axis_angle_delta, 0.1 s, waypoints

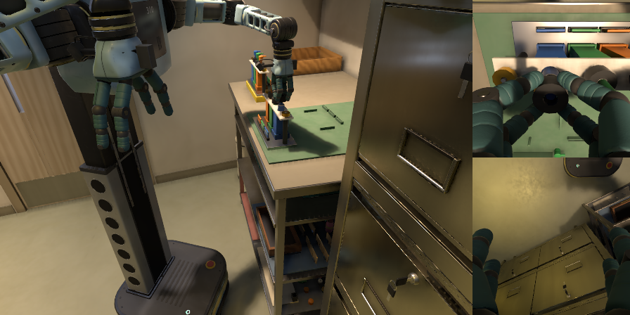R 303 -329 1209, 0 0 -100, 0 100 0, 112, tips 19 -66 131, 19 66 131, -19 66 131, -19 -66 131. L 429 294 1039, 0 0 -100, -44 90 0, 12, tips 19 13 130, 19 -15 130, -19 -14 130, -19 13 131. Base. Camera 605 -694 1402, -29 80 -52, 95 31 -6

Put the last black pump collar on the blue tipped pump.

right position: 0.0 0.0 0.0; rotation: -0.38 -0.91 -0.19 0.1
left position: 0.0 -0.1 -0.7; rotation: -0.08 -0.10 -0.99 0.6; gripper: 0.0; thumb: 0.0 -0.8 -0.3; index: 0.1 1.3 -0.5; middle: 0.1 1.6 -0.7; ring: 0.1 -1.5 -0.7
base: 0.0 0.0 0.0
